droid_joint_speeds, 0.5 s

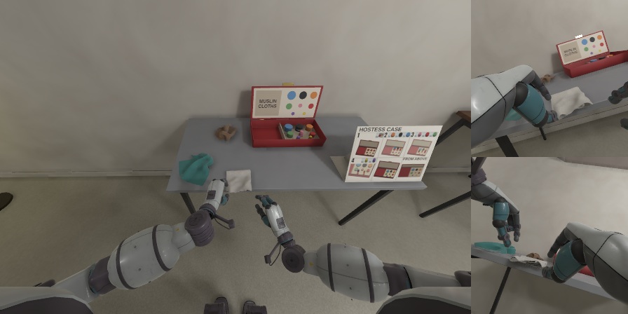R joints 27 54 -82 111 -92 -61 142, 465 -108 36, 77 44 -46, 52 0 86, 14, tips 22 34 153, 23 82 155, 9 54 93. L joints 19 42 -57 126 -34 -58 91, 510 45 71, 50 -29 -82, -86 -10 -50, 17, tips 21 -32 153, 23 -84 155, 9 -54 93. Torso joints 554. Base. Head 0 48. Camera 127 0 732, 67 0 -74, 0 -100 0

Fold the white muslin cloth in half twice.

[0.00, 0.00, 0.00, 0.00, 0.00, 0.00, 0.00, 0.88, 0.000, 0.000, 0.000, 0.000, 0.000, 0.000, 0.000, 0.000, 0.000, -0.21, 0.15, 0.09, -0.11, -0.67, 0.53, 0.55, 0.85, 0.000, 0.000, 0.000, 0.000, 0.000, 0.000, 0.000, 0.000, 0.000, -0.001, 0.000, 0.000, 0.000, 0.00, 0.00]
